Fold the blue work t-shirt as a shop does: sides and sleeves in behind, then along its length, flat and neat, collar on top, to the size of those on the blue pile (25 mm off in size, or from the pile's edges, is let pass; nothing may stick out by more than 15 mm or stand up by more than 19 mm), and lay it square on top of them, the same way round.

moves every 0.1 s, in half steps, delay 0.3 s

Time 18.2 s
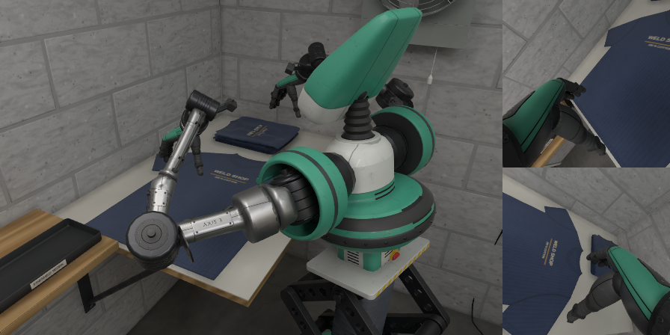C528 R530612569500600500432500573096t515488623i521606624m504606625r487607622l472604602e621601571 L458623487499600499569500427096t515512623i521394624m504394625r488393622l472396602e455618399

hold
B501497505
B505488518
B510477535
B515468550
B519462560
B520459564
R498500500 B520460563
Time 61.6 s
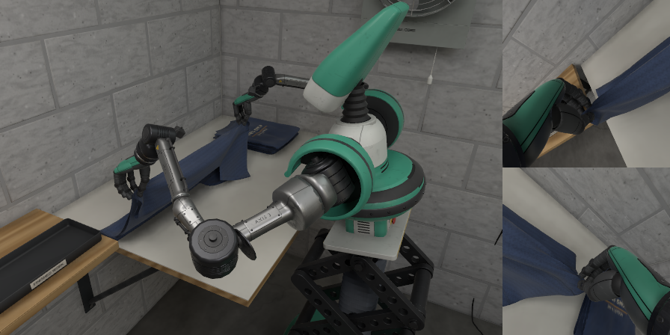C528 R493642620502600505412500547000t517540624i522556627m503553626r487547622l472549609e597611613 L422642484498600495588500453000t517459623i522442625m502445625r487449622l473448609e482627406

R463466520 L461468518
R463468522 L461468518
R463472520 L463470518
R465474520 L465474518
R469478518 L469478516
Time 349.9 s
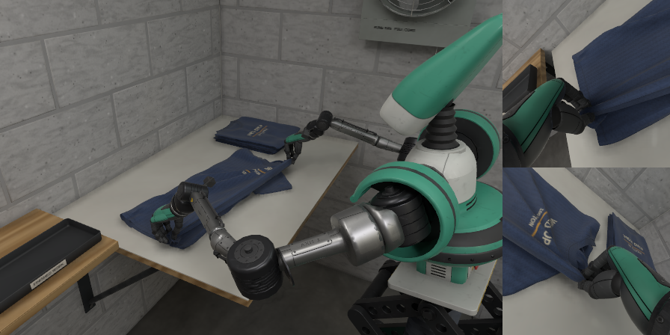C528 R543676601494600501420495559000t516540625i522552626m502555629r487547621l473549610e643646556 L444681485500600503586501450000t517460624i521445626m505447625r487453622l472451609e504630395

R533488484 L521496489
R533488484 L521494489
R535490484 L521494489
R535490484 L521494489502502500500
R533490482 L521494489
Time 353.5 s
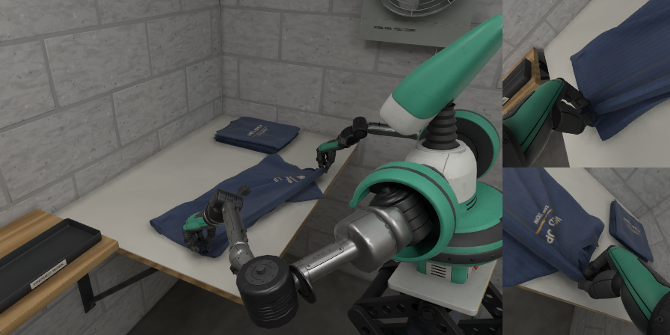C528 R573677586497600502419497559000t516540625i522552626m502555629r487547621l473549610e678632553 L469681475502600503582500443000t517460624i521445626m505447625r487453622l472451609e509627376

R533496484e514428505 L520494493
R533496482e509408509 L519496491500502500500
R531496480498500496500e498394508 L519496491e502494496
R531496480e488396507 L520494493500502502500e500490494
R537496488496500496500e490404501 L520496493500502500500e500494492
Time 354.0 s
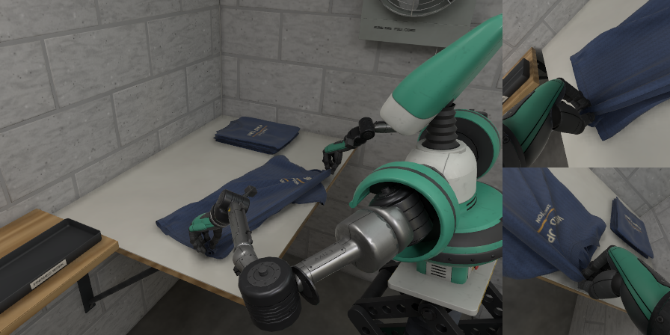C528 R578677583498600501418498558000t516540625i522552626m502555629r487547621l473549610e683620554 L473681474502600503581500442000t517460624i521445626m505447625r487453622l472451609e510626374

R537498484496500494500e488402493 L520494493502504500500
R535496482 L521496491
R535498482 L521494491
R535498484498500496500 L520494493500502500500
R535498484498500494500 L520496493
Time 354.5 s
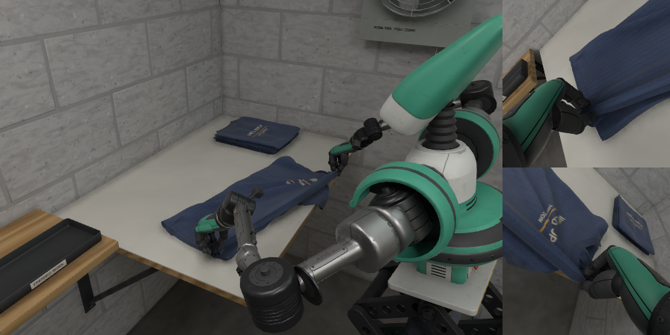C528 R583677581499600500417499556000t516540625i522552626m502555629r487547621l473549610e682596554 L478681473502600503580500440000t517460624i521445626m505447625r487453622l472451609e511624372

R535498484498500494500 L520496493500502500500
R535498482 L520496493
R535498482498500496500 L520496493500502502500
R537498484 L519496491500504502500
R537498484496500494500 L522496493
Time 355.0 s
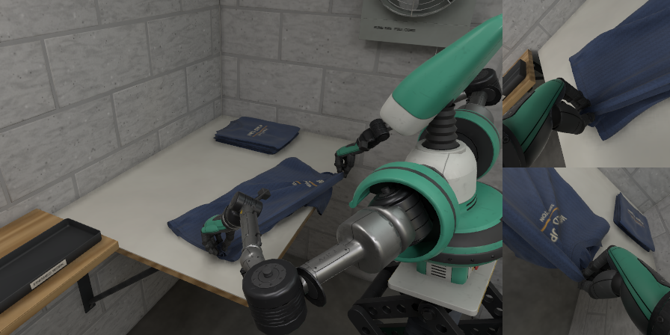C528 R589678578500600500417501555000t516540625i522552626m502555629r487547621l473549610e682587551 L482680472502600503579500438000t517460624i521445626m505447625r487453622l472451609e512623370

R535498482 L522494493500502500500
R527498486 L516496493
Re494476492
hold
hold
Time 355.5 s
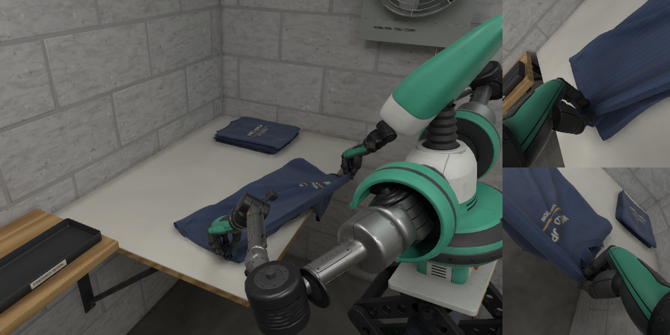C528 R594678575501600498416502554000t516541625i522553626m502556629r487547621l473549610e683581548 L487680470502600503577500437000t517460624i521445626m505447625r487453622l472451609e513623368

hold
hold
L506494496
L508494494
L507492492
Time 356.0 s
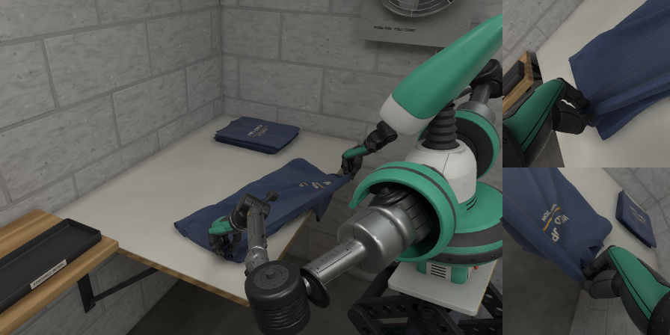C528 R594678575501600498416502554000t516541625i522553626m502556629r487547621l473549610e682579548 L487680470502600503577500437000t517460624i521445626m505447625r487453622l472451609e513622368

L508494494
hold
hold
hold
hold
